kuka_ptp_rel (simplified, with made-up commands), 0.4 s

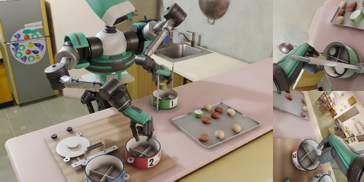R joints 91 38 -74 61 92 -58 -33, 693 -207 103, 18 -5 -98, 65 75 8, 12, tips 15 27 125, 15 66 125, 6 43 74, -10 40 66, -22 39 60. L joints 136 12 -127 108 118 -108 144, 361 135 102, -33 23 -92, -23 -96 -16, 21, tips 15 -22 125, 15 -72 125, 6 -43 70, -10 -41 63, -21 -39 57. Torso joints 259. Base. Camera 1362 -645 701, -76 47 -45, 53 85 -1

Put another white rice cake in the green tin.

R: PTP_REL {A1 0.00, A2 -0.09, A3 0.01, A4 -0.17, A5 0.03, A6 -0.01, A7 -0.09}
R: GRIP(12.4)
L: PTP_REL {A1 -3.62, A2 -1.35, A3 -1.60, A4 -0.19, A5 -2.00, A6 2.80, A7 2.07}
L: GRIP(6.5)
